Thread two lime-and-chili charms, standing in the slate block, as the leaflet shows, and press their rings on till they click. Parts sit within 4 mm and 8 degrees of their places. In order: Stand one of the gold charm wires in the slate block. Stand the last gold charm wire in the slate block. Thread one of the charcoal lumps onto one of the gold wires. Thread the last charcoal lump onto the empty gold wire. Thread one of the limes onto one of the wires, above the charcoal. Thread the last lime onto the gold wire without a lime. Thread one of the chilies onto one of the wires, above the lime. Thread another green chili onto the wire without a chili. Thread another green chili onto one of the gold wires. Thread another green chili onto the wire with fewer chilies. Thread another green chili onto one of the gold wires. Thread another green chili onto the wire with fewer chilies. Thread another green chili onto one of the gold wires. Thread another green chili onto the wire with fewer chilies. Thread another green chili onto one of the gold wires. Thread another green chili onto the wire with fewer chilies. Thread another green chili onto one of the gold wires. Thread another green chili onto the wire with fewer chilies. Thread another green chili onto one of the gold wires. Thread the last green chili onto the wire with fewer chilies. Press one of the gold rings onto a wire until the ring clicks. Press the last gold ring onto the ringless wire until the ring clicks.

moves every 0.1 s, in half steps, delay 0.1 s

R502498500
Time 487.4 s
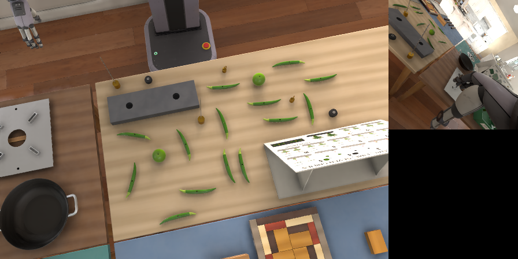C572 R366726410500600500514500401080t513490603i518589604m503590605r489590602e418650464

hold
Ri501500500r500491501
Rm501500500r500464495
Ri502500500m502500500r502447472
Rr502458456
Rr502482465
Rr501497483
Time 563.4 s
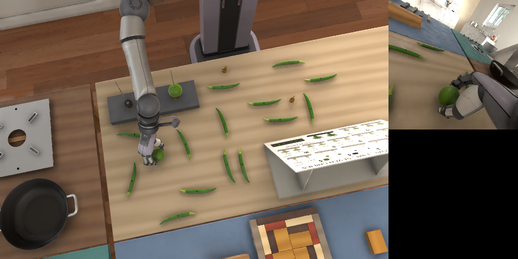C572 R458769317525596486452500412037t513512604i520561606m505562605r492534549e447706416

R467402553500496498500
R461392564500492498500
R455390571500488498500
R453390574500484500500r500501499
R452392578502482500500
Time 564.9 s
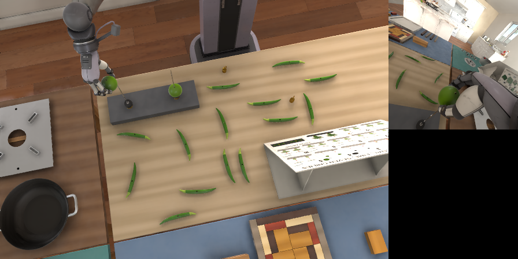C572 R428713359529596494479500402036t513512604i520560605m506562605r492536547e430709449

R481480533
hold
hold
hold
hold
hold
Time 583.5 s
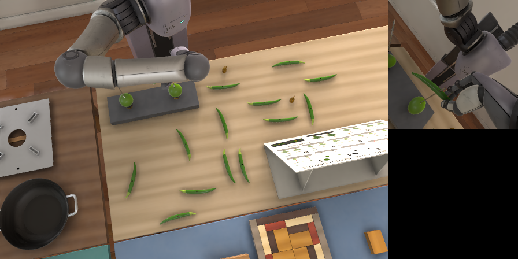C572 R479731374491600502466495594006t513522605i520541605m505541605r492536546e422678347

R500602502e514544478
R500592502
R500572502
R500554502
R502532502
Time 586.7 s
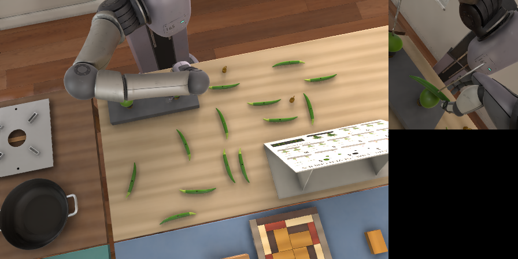C572 R480744372491600502469495595033t513517605i520562606m505562605r492534556e424683344

R523450413500550500500
R518460389500568500500
R503472380500580500500
R491480382500586500500
R477490389500588500500
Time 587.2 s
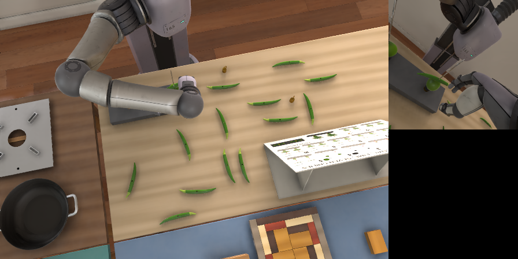C572 R482737353493600506510495599034t513516605i520563606m505563605r492534556e416684346

R467496398500588500500
R459500408500588500500
R454504415500588502500e421530529
R450508421498588502500e422536531
R450512423500588500500
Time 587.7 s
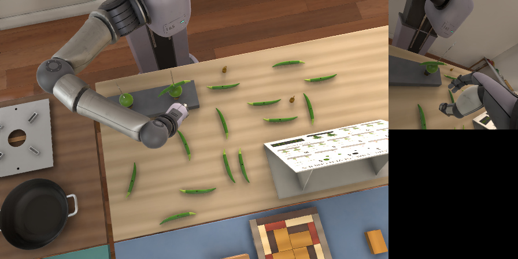C572 R474738332498600509570495572034t513516605i520563606m505563605r492534556e402689350

R450514425498588500500
R451514427500588500500
R453516427500588500500
R458518426500588500500
R462522423498588500500
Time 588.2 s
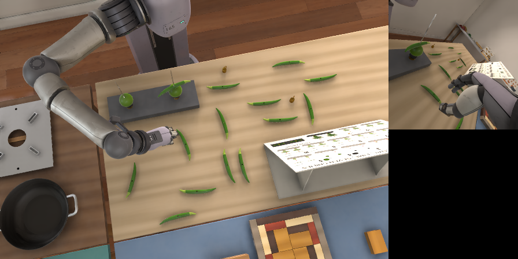C572 R465741319503600509597495525034t513516605i520563606m505563605r492534556e389695357

R467524420498588500500
R473526419498588500500
R480528416498588500500
R489530412498588500500
R498532408498588502500
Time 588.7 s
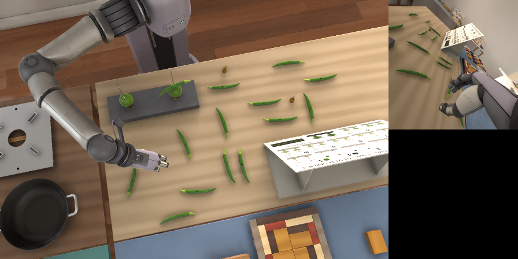C572 R460746302507600506594495466034t513516605i520563606m505563605r492534556e385699361

R509536406498588502500
R518540402498588502500e553460462
R529544396498588500500e580450449
R538550391498586500500e609450436
R547558387498576500500e632464430
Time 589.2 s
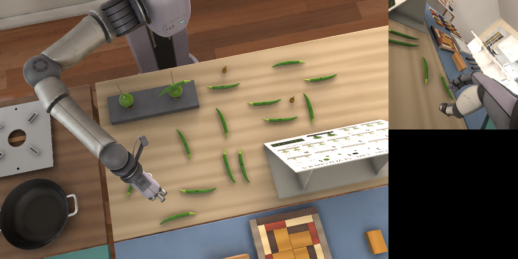C572 R464755280508600501553496415034t513516605i520563606m505563605r492534556e397691353

R552564392498562500500e640490432
R550566412496540499500e623514443
R541562437e592530459
R527544465e556530474
R513524484498504502500
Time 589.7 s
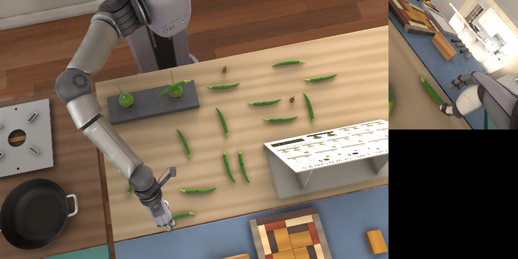C572 R471766265509600498533495406034t513516605i520563606m505563605r492534556e418692343

hold
hold
R502500502500500500500
hold
hold
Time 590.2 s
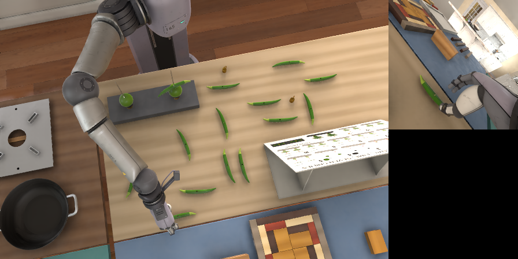C572 R472768265508600498532495405034t513516605i520563606m505563605r492534556e419693342

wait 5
R500496502
hold
hold
hold
R502508502t500505500i500495500m500496500
R502520502t500506500i500494500m500495500
R501534504t500506500i500494500m500495500
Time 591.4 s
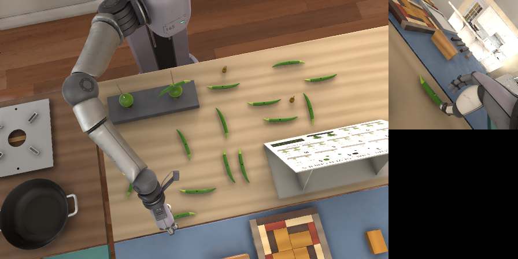C572 R472769265508600498532495405025t513520605i520558606m505559605r492534556e420694342

R500542502t500505500i500494500m500495500
R500538502t500505500i500494500m500495500
R500530502t500504500i500494500m500495500
R502516502t500505500i500493500m500495500
Rt500505500i500493500m500495500
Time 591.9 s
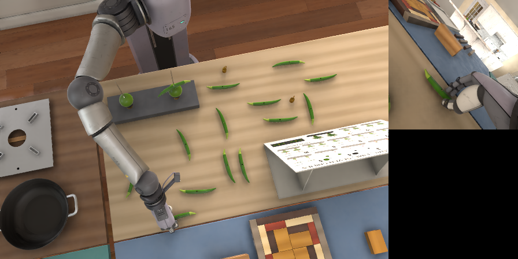C572 R471776265508600498532495405011t513526605i520549606m505551606r492534556e422696341

Rt500505500i500493500m500495500
Rt500501500i500498499m500494500
Rt500505499i499495498m500498499
Rt501511497i498493497m500497498r500500498
Rt502517494i498493496m500495496
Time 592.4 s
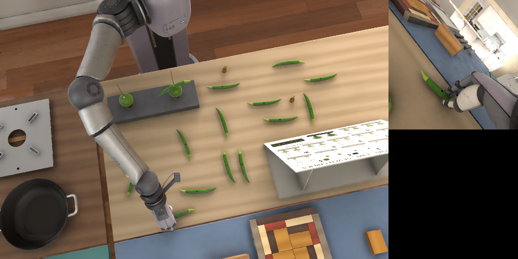C572 R472776265508600498532495405007t512527605i520545606m505548605r492534554e422697341

R500504502t502518494i498493497r500500497
Rt502517494
Ri498491496r500500498
R500500500r500500498
R496482501
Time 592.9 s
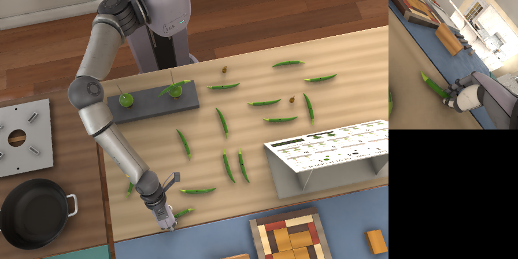C572 R471776265508600498532495405006t512528605i521546606m506549605r492534551e422697341

R487458502r500500498
R471426502498498500500
R452404505498494500500t503515495r500500498
R434390505500486500500e411482535
R423382507500478500500e405496538
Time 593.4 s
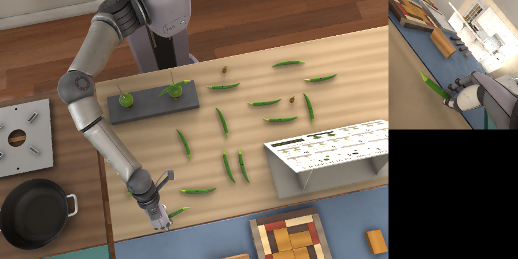C572 R465763265508600497534494406006t512529605i521546606m506549605r492534549e413692344

R421378509500470500500r500501499
R424374511500468500500
R428376512500470500500
R432380513500474500500m499494498r499501499
R442398513
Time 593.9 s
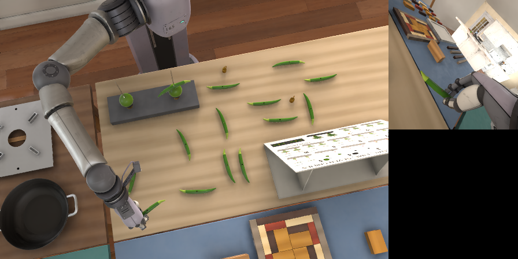C572 R449737266509600499553494415006t512528605i521546606m506549605r491536547e398691352

R453420511
R470450508
R485472505
hold
hold
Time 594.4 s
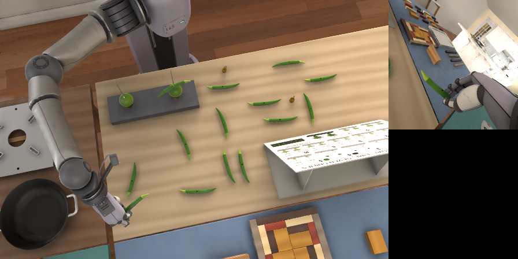C572 R444729267509600499555494417006t512528605i521546606m505549605r491536547e395690354

Rt504516494
hold
hold
B498505497
B495513493
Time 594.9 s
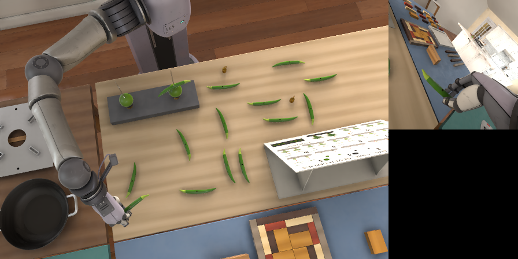C572 R443729268509600499554495416006t513529604i521546606m505549605r491536547e396690355

B491524487
B487533481
B483542476
B481549473
B479555469
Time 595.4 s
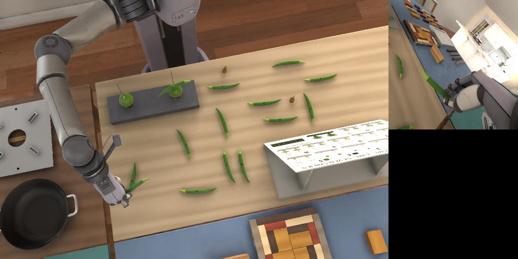C572 R443729285509600499548495413006t513529604i521546606m505549605r491536547e402690375

B477560466
B476564464
B476565464
B476565463
B476564464
